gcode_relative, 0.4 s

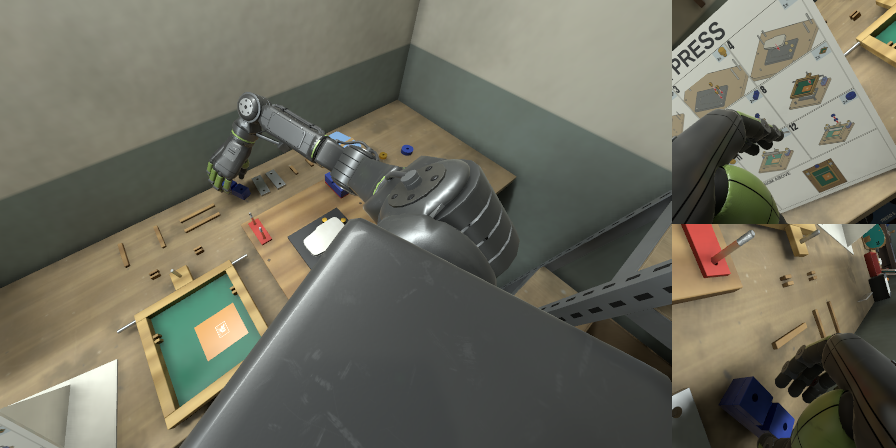R 567 -308 847, 37 2 -93, -7 100 0, 43, tips 15 18 124, 21 76 125, 4 76 125, -12 77 122, -28 79 109. L 331 358 969, -1 -1 -100, -91 42 0, 96, tips 15 12 123, 21 -106 124, 4 -106 125, -13 -107 122, -28 -104 102. Base. Head -57 57. Camera 59 -58 1383, 29 -45 -84, -84 -54 0

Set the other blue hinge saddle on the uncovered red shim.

T1 G91 G1 X0.2 Y0.7 Z-5.2 A0.1 B-0.2 C0.0 S43.0
